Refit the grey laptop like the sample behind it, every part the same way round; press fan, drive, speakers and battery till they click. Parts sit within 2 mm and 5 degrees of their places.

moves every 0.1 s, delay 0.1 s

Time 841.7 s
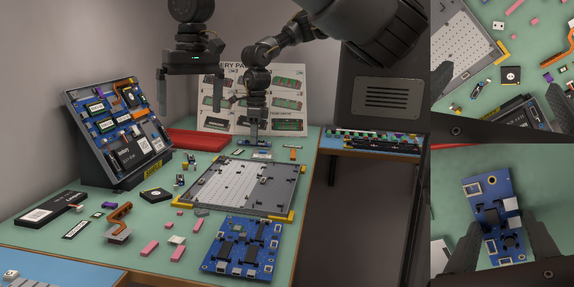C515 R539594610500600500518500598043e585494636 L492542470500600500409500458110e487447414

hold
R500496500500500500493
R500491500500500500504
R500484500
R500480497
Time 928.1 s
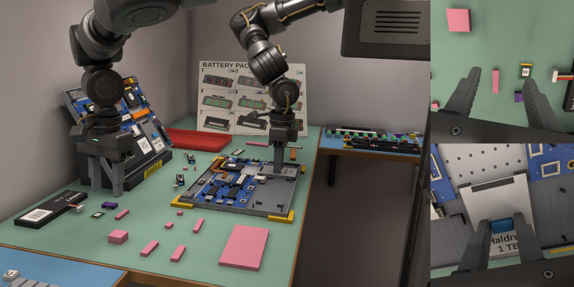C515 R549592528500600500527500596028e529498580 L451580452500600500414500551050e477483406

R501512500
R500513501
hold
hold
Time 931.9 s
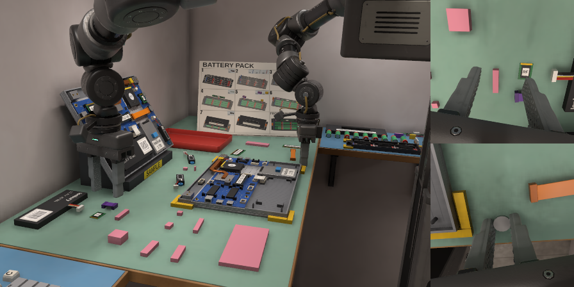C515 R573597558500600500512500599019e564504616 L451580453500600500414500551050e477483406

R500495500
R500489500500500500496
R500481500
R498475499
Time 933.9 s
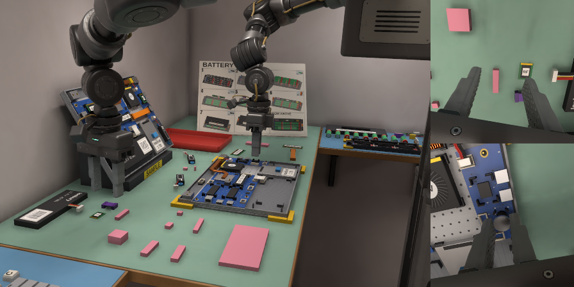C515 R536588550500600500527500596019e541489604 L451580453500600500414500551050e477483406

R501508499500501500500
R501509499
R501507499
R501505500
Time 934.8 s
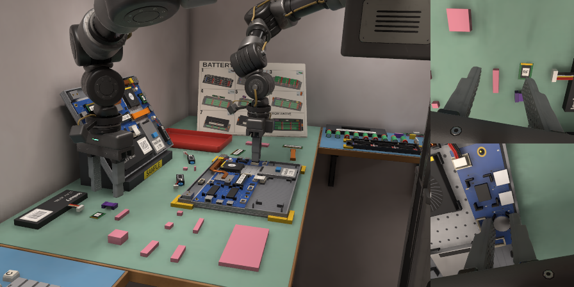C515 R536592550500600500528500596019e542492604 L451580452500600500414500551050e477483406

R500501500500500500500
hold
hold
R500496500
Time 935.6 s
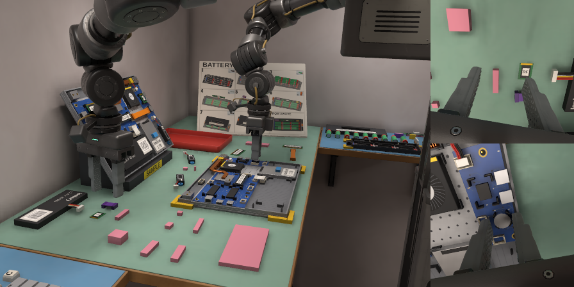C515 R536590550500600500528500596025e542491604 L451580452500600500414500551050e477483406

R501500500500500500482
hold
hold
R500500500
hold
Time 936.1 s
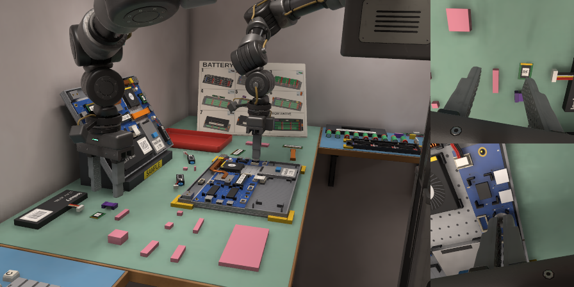C515 R536590550500600500528500596003e542491604 L451580453500600500414500551050e477483406

hold
R500501500
R500504500
R500506500
R500507500
R500505500
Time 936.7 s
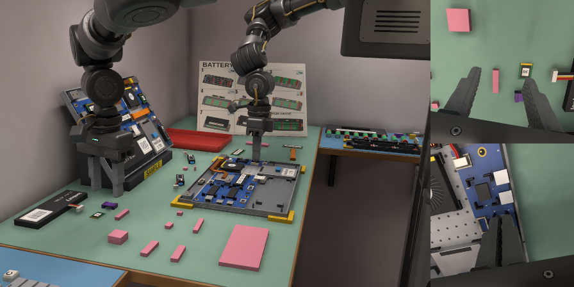C515 R536591550500600500528500596003e542492604 L451580453500600500414500551050e477483406

R500505500
hold
hold
R500502500
R500498500
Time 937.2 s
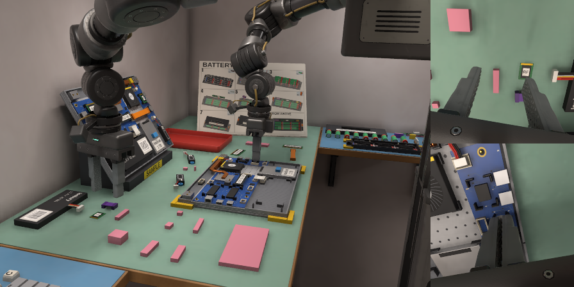C515 R536591550500600500528500596003e542492604 L451581452500600500414500551050e477483406

R500490500
R501481502
R508479511
R517484523500500500540
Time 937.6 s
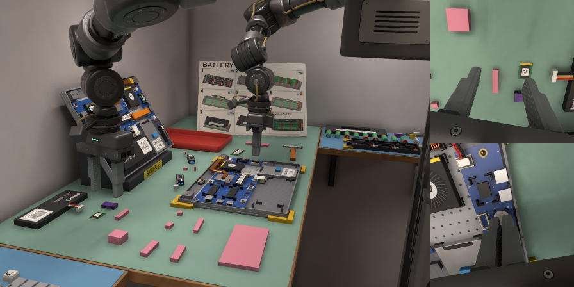C515 R537586552500600500528500596003e542488606 L451580452500600500414500551050e477483406

R526491537500500500540e532487535
R532497546500500500540e544489541
R534500550500500500540
R535500549
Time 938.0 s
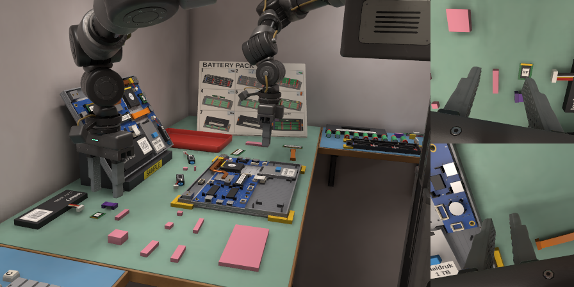C515 R548584568499600500528500596033e558484621 L451580453500600500414500551050e477483406

R535500549
R535500548
R534500548
R534501549e567485519
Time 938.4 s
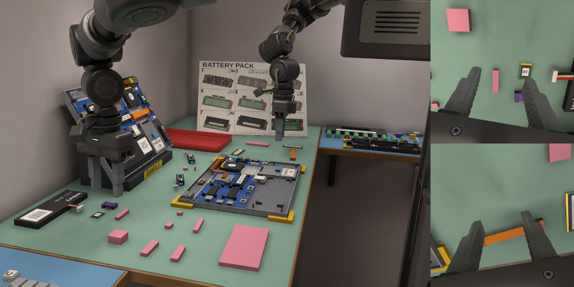C515 R561584588499600500528500596044e585480634 L451580452500600500414500551050e477483406

R532505546
R529509542
R521509530
R513506519
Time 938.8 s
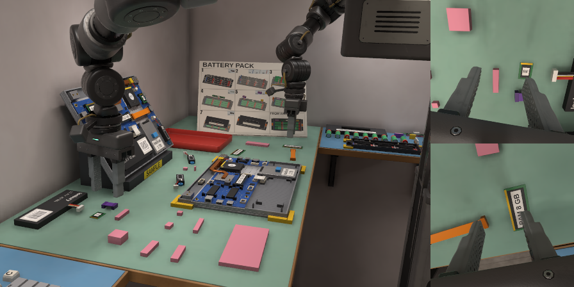C515 R572586604500600500528500596044e606477638 L451580453500600500414500551050e477483406

R506503509500499500500
R502501503
hold
hold
R500510500
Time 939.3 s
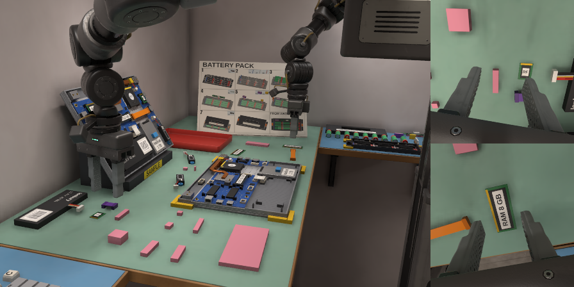C515 R573587607500600500527500596044e608476638 L451580453500600500414500551050e477483406

R500520500
R500523499500500499500
R500519499
R500513500
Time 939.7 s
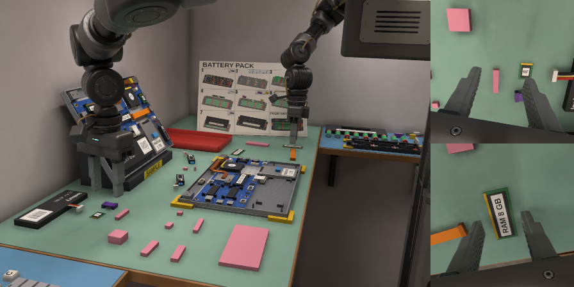C515 R573594606500600500527500596044e604481637 L451580453500600500414500551050e477483406

R500508500e501507499
hold
hold
R500500500500501500481
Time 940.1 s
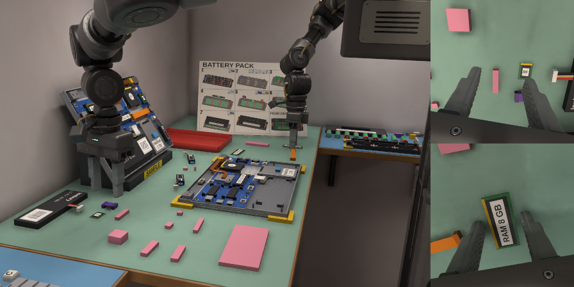C515 R573597606500600500527500596044e605482637 L451580453500600500414500551050e477483406

hold
R500500500500500500500
hold
R501499500
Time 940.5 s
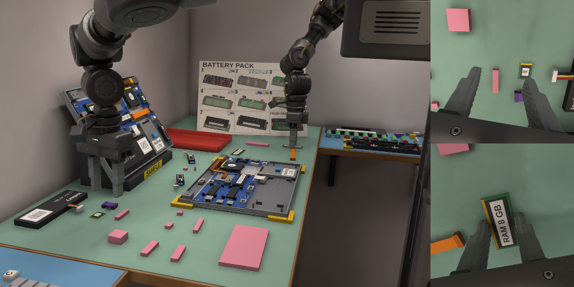C515 R573597607500600500527500596029e605482637 L451580453500600500414500551050e477483406

R500495500500500500495
R500489500
R500481499
R499475497500501500500
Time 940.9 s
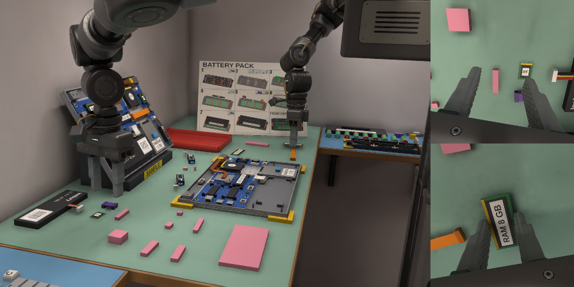C515 R574593606500600500527500596029e606480638 L451580453500600500414500551050e477483406

R493474487500505500500
R486478474500510500500
R479488459500515500500
R474495449500519500500
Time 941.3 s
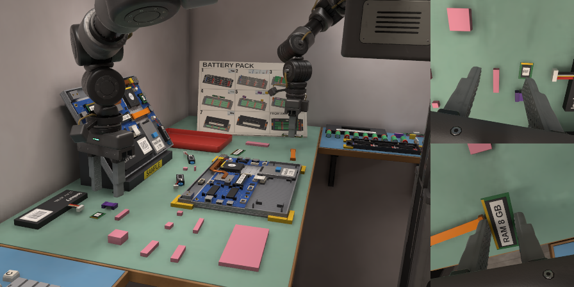C515 R569585597500600500539500592029e601479637 L451580453500600500414500551050e477483406

R472500444500521499500e428518483
R471500444500522499500e424517476
R471500444500522500500e424516469
R473500444500521500500
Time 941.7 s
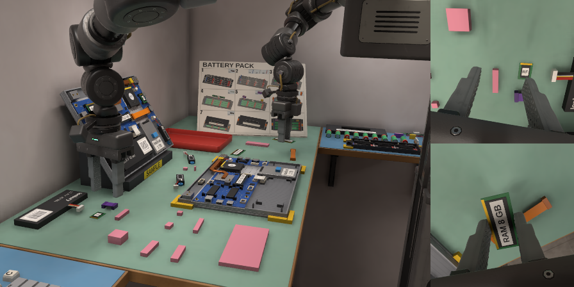C515 R558585575500600500563500577029e572487628 L451581453500600500414500551050e477483406

R473500444500521500500
R472499445500522500500
R472500444500522500500
R472500444500522500500e446506444
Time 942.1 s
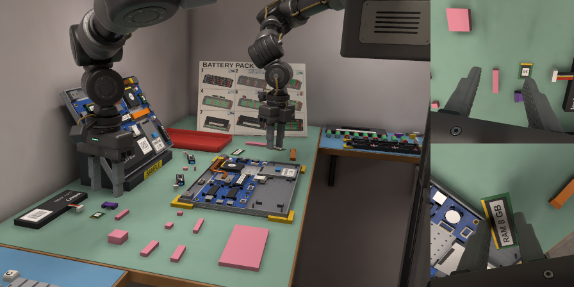C515 R548585553500600500583500556029e548492610 L451580453500600500414500551050e477483406

R472500444500522500500e447496440
R472499445500522500500e454493440
R472499444500522500500
R473500445500521500500e469496443
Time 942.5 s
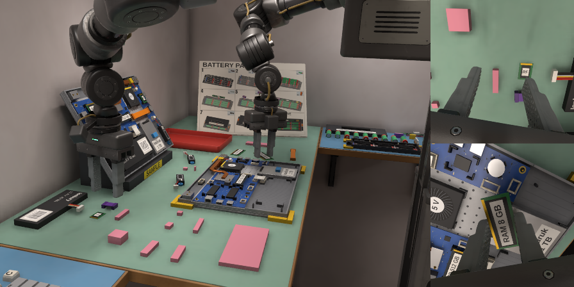C515 R537585531500600500596500529029e530491586 L451581452500600500414500551050e477483406

R472500444500521501500e472493441
R472499445500521501500e478494443
R472499444500522500500
R473500445500522500500
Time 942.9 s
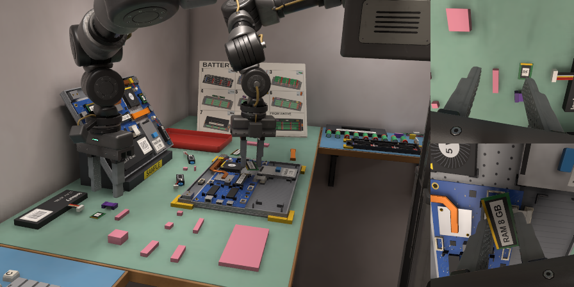C515 R526584508500600500600500500029e521490563 L451580452500600500414500551050e477483406

R475505449500520501500
R477509454500517501500
R483509465499513501500
R488506478499509501500
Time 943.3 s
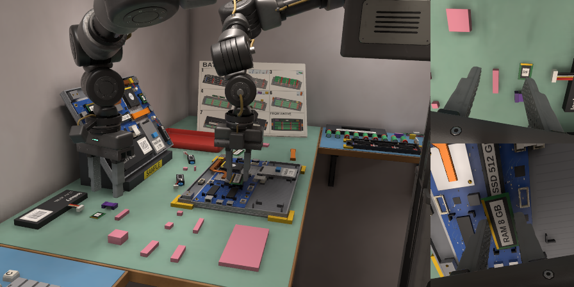C515 R518587490500600500597500476029e520494545 L451580452500600500414500551050e477483406

R494503490
hold
R500500500500500500500
hold
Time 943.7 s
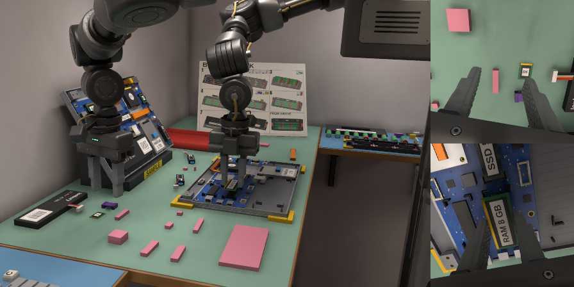C515 R516588487500600500596500473029e521494542 L451580453500600500414500551050e477483406

hold
R501505500
R501510500
R501511500
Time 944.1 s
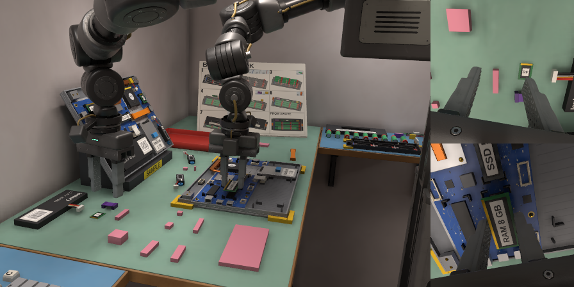C515 R516590487500600500596500473029e521496542 L451580452500600500414500551050e477483406

R500508500
R500505500500501500500
R500504500
R500503500
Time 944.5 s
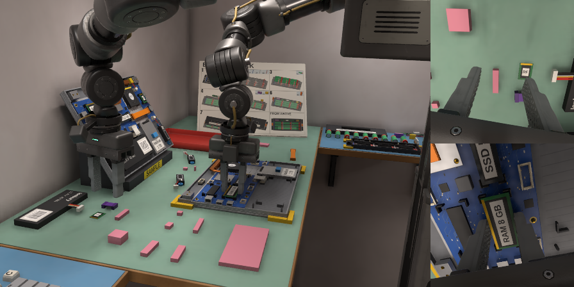C515 R516592487500600500596500472029e522497542 L451580452500600500414500551050e477483406

hold
hold
R500503500500500499510
R500503500500500499506
hold
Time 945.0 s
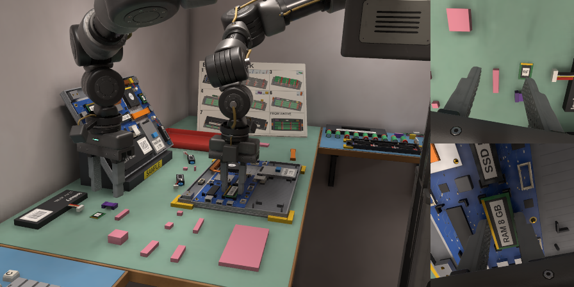C515 R516592487500600500596500472029e522497542 L451580453500600500414500551050e477483406

hold
R500499500
R501495500
R500490500
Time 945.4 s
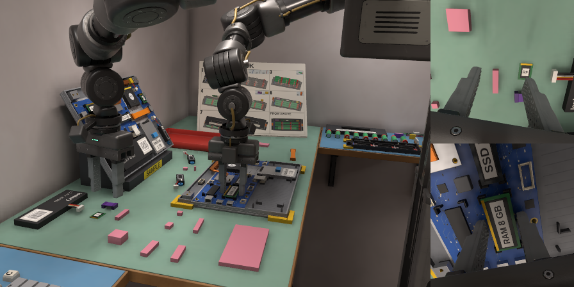C515 R516593487501600500596499472035e522498542 L451581452500600500414500551050e477483406

R500484501
R501481502e495486504
R508482513501499500500e495485513
R515485525500499500494e496485525
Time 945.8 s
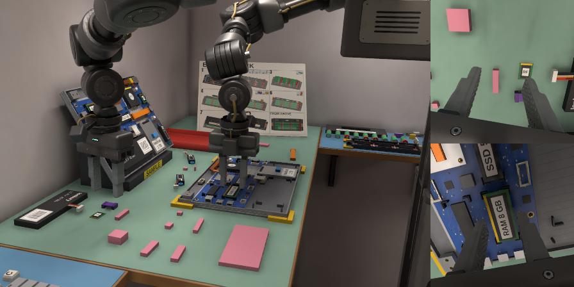C515 R517587488501600500596499472035e520493544 L451580452500600500414500551050e477483406

R524491540500499500500e499489538
R529496550500499500500
R532500554500498500500
R532501554500498500500
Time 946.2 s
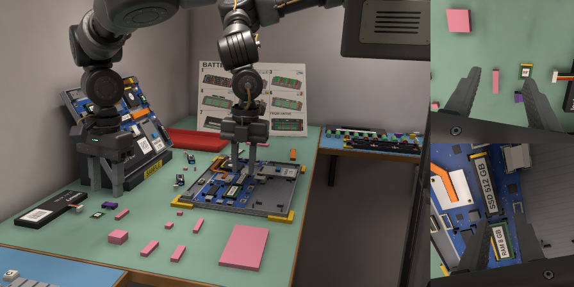C515 R526583504500600500596500474029e521490561 L451581452500600500414500551050e477483406

R532501553500498500500
R532500553
R532500553500498499500e521496552
R532500553
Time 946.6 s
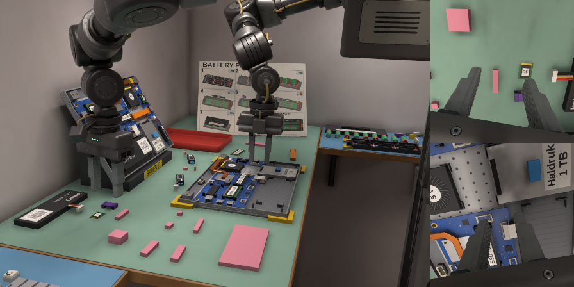C515 R538584525500600500597500476029e528491583 L451580452500600500414500551050e477483406

R531500553500498500500
R532500553
R532500553500498500500
R532500554
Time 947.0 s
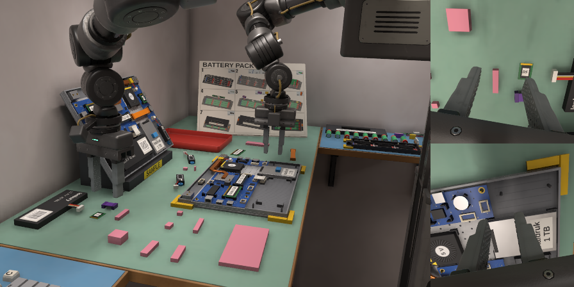C515 R550583547500600500598500478029e542490605 L451581453500600500414500551050e477483406

R532500554501498500500
R532501553e566491552
R530505549500498500500e570491544
R527509545e569492535
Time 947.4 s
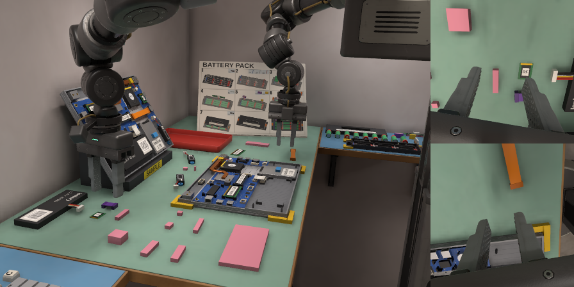C515 R562584568500600500598501481029e567487626 L451580453500600500414500551050e477483406

R520509534
R513507521
R506503509
R501501503
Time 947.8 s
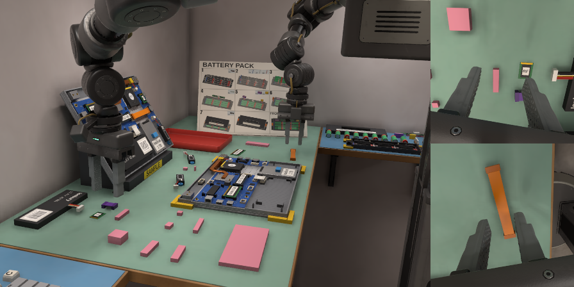C515 R569587580500600500598500482029e583485633 L451580453500600500414500551050e477483406

hold
hold
hold
R501509500500499500500
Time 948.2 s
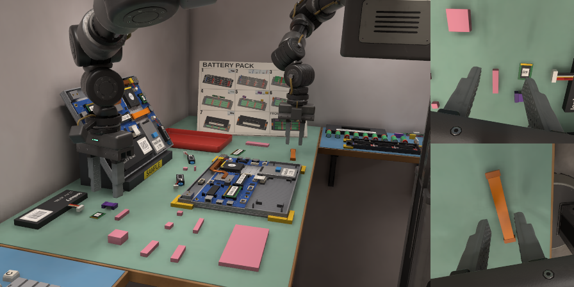C515 R569587580500600500598500482029e583485633 L451581452500600500414500551050e477483406

R500518500
R500521500
R500517500
R500511500
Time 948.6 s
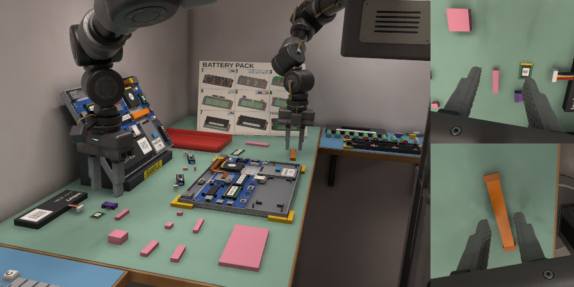C515 R569593581500600500598500482029e584490632 L451580453500600500414500551050e477483406

R500506500
hold
hold
hold
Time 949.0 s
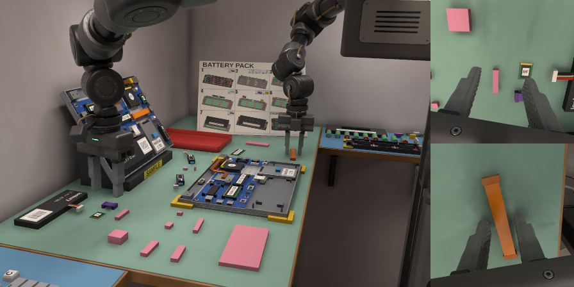C515 R569596580500600500598500482029e584491631 L451580453500600500414500551050e477483406

R500500500500500500481
hold
hold
R500500500
hold
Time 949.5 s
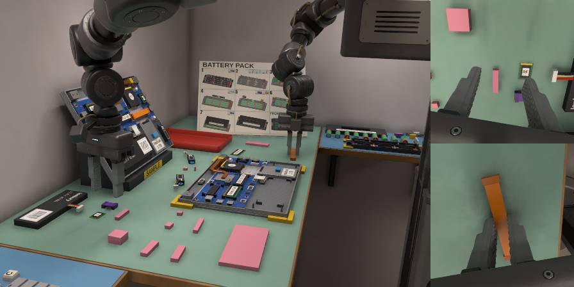C515 R569596580500600500598500482014e584491631 L451580453500600500414500551050e477483406

hold
R500497500500500500496
R500493500500500500505
R500485500
R501477500
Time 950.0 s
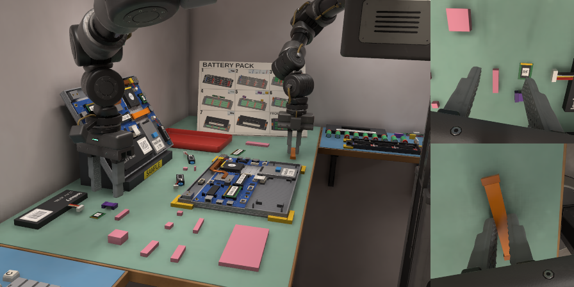C515 R569593581500600500598500482014e584489632 L451580453500600500414500551050e477483406

R496474495
R488476485500501500500e469488492
R478483474500502499500
R471491465500502499500
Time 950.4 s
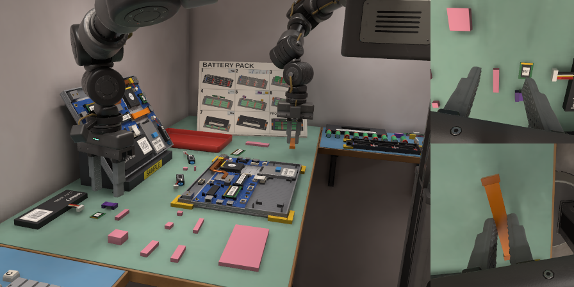C515 R565584576499600500598501481014e574485630 L451580453500600500414500551050e477483406

R466497459500502499500
R465500457500502500500
R466500458500503500500
R466500458500503501500
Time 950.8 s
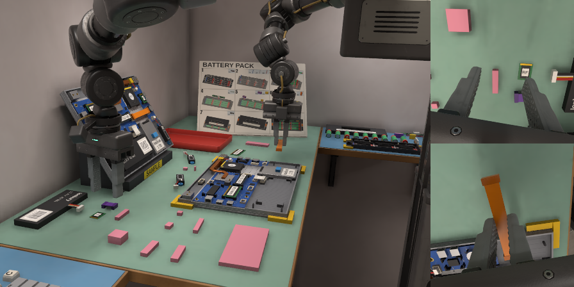C515 R552583559500600500598500478014e551488615 L450581452500600500414500551050e477483406

R466499458500503501500e454500455
R466500458500502500500
R467502459500502500500
R469507461500502500500
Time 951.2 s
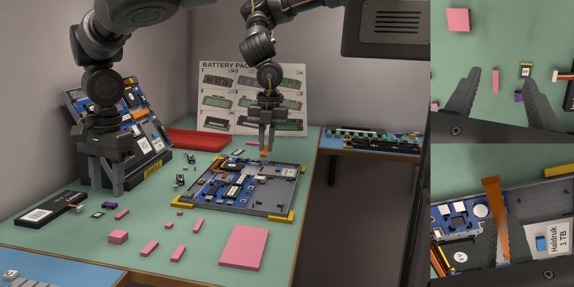C515 R539584542500600500597500475014e535488597 L451581452500600500414500551050e477483406

R475510469500502500500
R483508479
R491505489500501501500
R496502495
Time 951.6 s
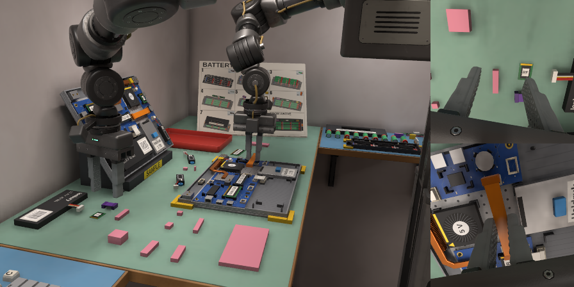C515 R531587533500600500596500473014e530491587 L451580452500600500414500551050e477483406

hold
hold
hold
R500505500
R500509500
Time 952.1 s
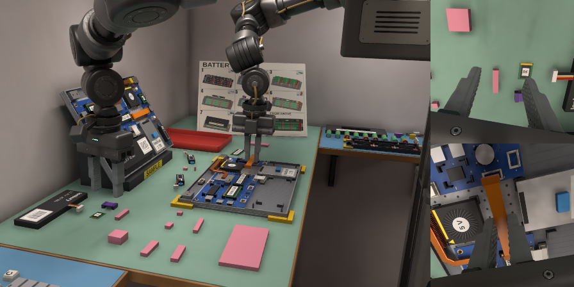C515 R531587532500600500596501473014e530492587 L451580452500600500414500551050e477483406

R500511500
R500509500499500500500
R500506500
R500505500
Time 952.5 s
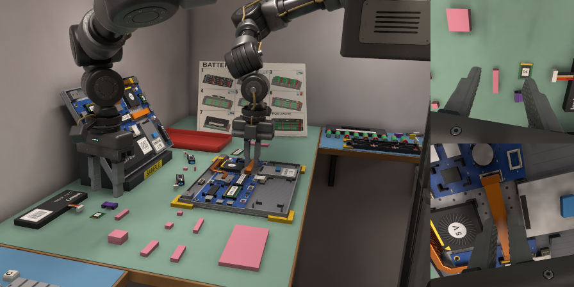C515 R531591532500600500596500473014e531494587 L451580453500600500414500551050e477483406

R500504500
R500504500
R500503500
hold
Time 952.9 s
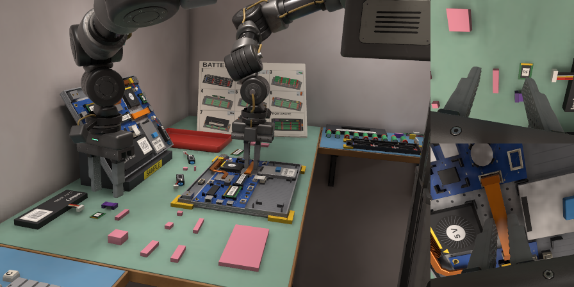C515 R531592532500600500596500473014e531495587 L451580452500600500414500551050e477483406

hold
R501501500500500500510
R501501500500500500505
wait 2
R500497500
R500491500
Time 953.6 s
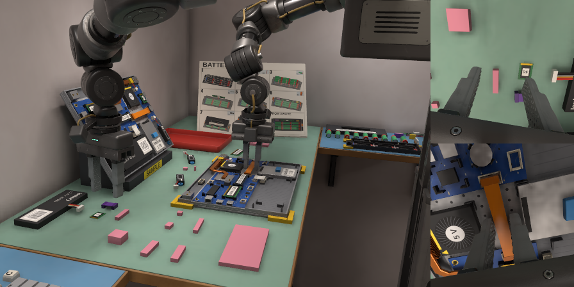C515 R531592532500600500596500473019e531495587 L451581453500600500414500551050e477483406

R500490500
R500494500
hold
hold
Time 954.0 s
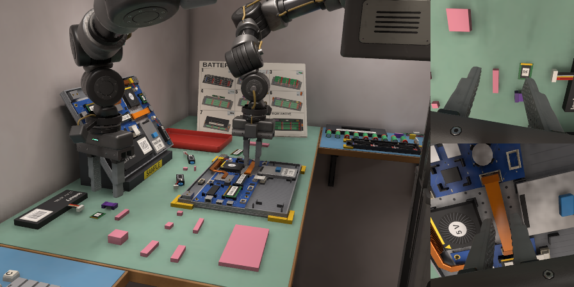C515 R531590532500600500596500473019e531494587 L451580452500600500414500551050e477483406

R500500500500500500488
hold
hold
hold
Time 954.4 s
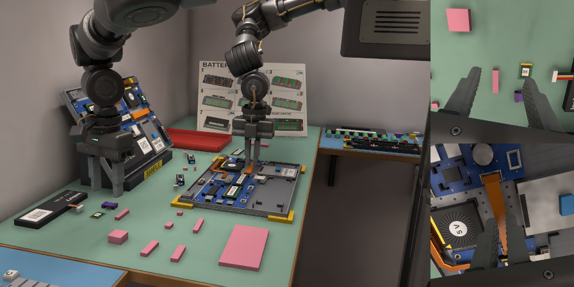C515 R531590532500600500596500473004e531494587 L451580452500600500414500551050e477483406

hold
R500502500
R500505500
R500508500e500502498
R500509500
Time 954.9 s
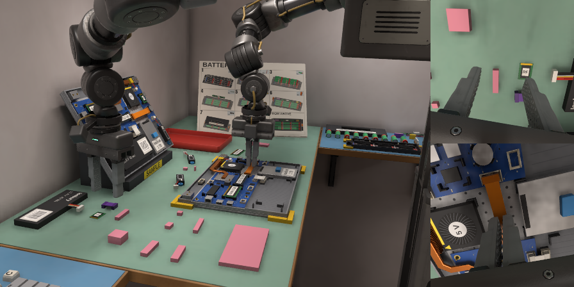C515 R531591532500600500596500473004e531494587 L451580453500600500414500551050e477483406

hold
hold
hold
R500502501
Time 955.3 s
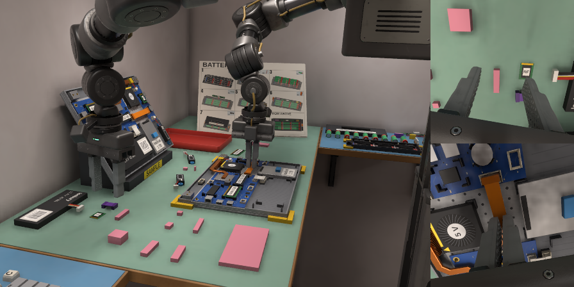C515 R531591532500600500596500473004e531494587 L451580452500600500414500551050e477483406

R500498501
R500490501
R500482502
R499480513
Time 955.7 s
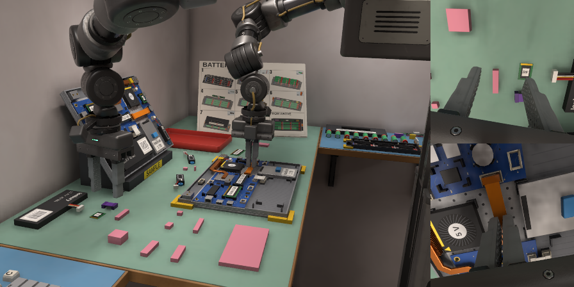C515 R531589532500600499596500472004e530491587 L450581453500600500414500551050e477483406

R498484527500501499540
R496490542500503500500
R495497552500504500500
R495500556500504500500
